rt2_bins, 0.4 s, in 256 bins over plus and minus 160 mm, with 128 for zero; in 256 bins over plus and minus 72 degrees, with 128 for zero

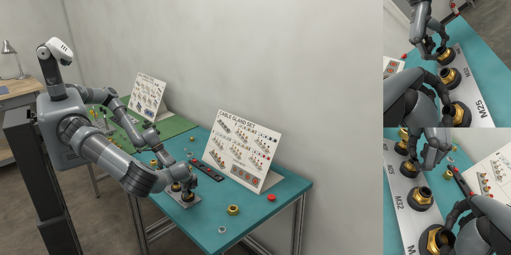R 468 -168 43, 0 -1 -100, 65 76 -1, 13, tips 17 25 108, 26 64 109, 6 44 71, -13 41 63. L 433 12 42, -1 0 -100, -41 91 0, 6, tips 17 -29 107, 25 -60 109, 6 -44 71, -13 -40 63. Base. Camera 68 -1247 959, 34 82 -45, 90 -42 -9

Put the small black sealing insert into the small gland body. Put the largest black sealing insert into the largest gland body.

0 129 138 141 128 128 134 202 128 123 128 128 133 128 128 128 128 128 128 128 135 135 141 128 128 131 217 128 134 128 128 121 128 128 128 128 128 128 128 128 128 128
